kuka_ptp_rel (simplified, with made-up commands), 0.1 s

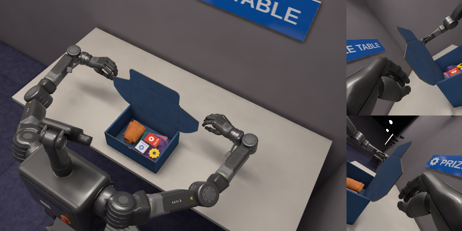R joints 70 39 -45 40 138 -88 -85, 592 -259 1017, 11 70 -70, 11 69 71, 4, tips 15 37 124, 21 56 125, 4 56 125, -13 57 122, -28 59 110. L joints 68 43 -46 45 140 -87 -85, 582 278 1017, 13 -70 -71, -13 69 -71, 3, tips 15 -38 124, 21 -56 125, 4 -56 125, -12 -57 122, -28 -59 109. Torso joints 282. Base. Camera -263 -566 2297, 52 29 -81, 54 -84 4

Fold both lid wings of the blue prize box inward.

R: PTP_REL {A1 -1.06, A2 0.07, A3 0.30, A4 3.08, A5 -0.22, A6 2.24, A7 1.18}
R: GRIP(3.9)
L: PTP_REL {A1 -1.01, A2 0.01, A3 0.29, A4 2.84, A5 -0.26, A6 2.18, A7 1.01}
L: GRIP(3.6)
